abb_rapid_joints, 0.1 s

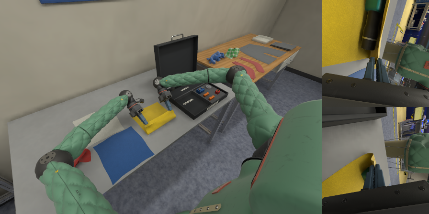R joints 93 50 -109 91 -46 108 -43, 675 -316 64, -81 15 -57, -58 1 82, 2. L joints 80 16 -89 81 -47 101 -18, 679 -106 64, -81 -13 -57, -58 1 82, 7. Torso joints 597. Base. Camera 182 222 772, 54 -49 -69, -65 -76 4
T_ROB_R: MoveAbsJ [93.2,49.6,-109.1,91.4,-46.0,108.4,-43.3], vmax, fine, tool0;
T_ROB_R: g_MoveTo 1.9;
T_ROB_L: MoveAbsJ [79.6,16.2,-89.3,80.7,-46.6,100.7,-18.3], vmax, fine, tool0;
T_ROB_L: g_MoveTo 6.9;
Set_torso [596.5];
Set_base [0.0,0.0,0.0];

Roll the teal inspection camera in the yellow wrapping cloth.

T_ROB_R: MoveAbsJ [93.0,49.4,-109.1,90.9,-45.7,108.8,-43.5], vmax, fine, tool0;
T_ROB_R: g_MoveTo 0.0;
T_ROB_L: g_MoveTo 7.9;
Set_base [0.0,0.1,0.0];
